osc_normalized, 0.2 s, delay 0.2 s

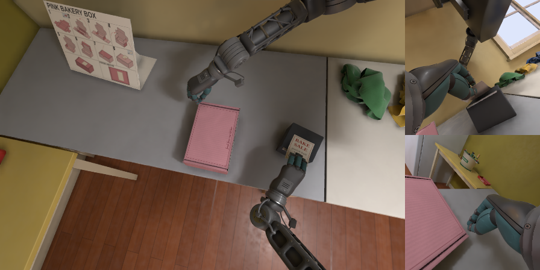R 676 -65 904, 16 8 -98, 86 47 18, 0, tips 15 41 124, 21 51 126, 4 50 125, -12 51 121. L 300 109 890, -31 -79 -54, 19 50 -84, 0, tips 16 -44 123, 21 -55 124, 4 -55 124, -12 -51 121. Base. Camera 541 273 1545, 14 -29 -95, -98 -18 -9

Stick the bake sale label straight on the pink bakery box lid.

[0.000, 0.000, 0.000, 0.000, 0.000, 0.000, 1.00, 0.000, 0.000, 0.000, 0.000, 0.000, 0.000, 0.000, 0.000, 0.000, 0.000, 0.000, 0.000, 0.051, 0.027, 0.133, 0.081, -0.021, 0.070, 1.00, 0.000, 0.000, 0.000, 0.000, 0.000, 0.000, 0.000, 0.000, 0.000, 0.000, 0.000, 0.000, 0.000, 0.000, 0.000]
